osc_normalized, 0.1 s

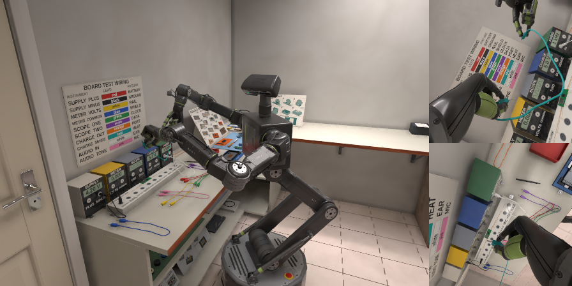R 523 -168 286, 72 52 -47, -31 -36 -88, 0, tips 15 36 125, 16 58 126, 7 44 64, -10 43 56, -22 42 51. L 619 71 276, 64 -33 -70, -17 82 -54, 2, tips 16 -34 124, 16 -57 125, 7 -45 63, -10 -43 57, -22 -41 51. Base. Camera 547 1270 665, -19 -93 -32, -98 21 -2

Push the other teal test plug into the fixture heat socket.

[0.004, -0.004, -0.038, 0.000, 0.000, 0.000, 1.00, 0.000, 0.000, 0.000, 0.000, 0.000, 0.000, 0.000, 0.000, 0.000, 0.000, 0.000, 0.000, 0.000, 0.000, 0.000, -0.010, -0.033, -0.039, 0.046, -0.031, -0.042, 0.99, 0.000, 0.000, 0.000, 0.000, 0.000, 0.000, 0.000, 0.000, 0.000, 0.000, 0.000, 0.000, 0.000, 0.000, 0.000, 0.000, 0.000, 0.000]
